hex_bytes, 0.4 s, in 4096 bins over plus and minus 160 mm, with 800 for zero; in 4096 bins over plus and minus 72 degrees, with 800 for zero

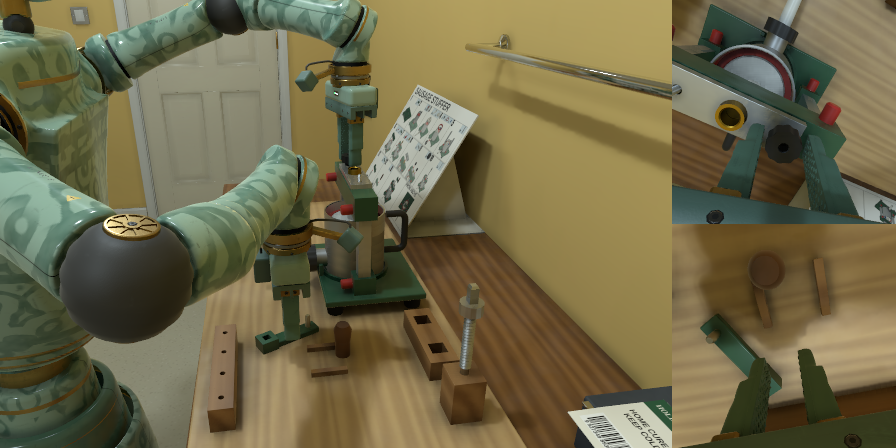R -66 416 618, 0 100 0, 16 0 -99, 25. L 22 249 878, 0 100 -1, -37 1 93, 34. Base. Camera 485, 0 39 92, 100 1 0

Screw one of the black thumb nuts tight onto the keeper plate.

800800800800800800C668098027E47FC7F47FFD1C800800800
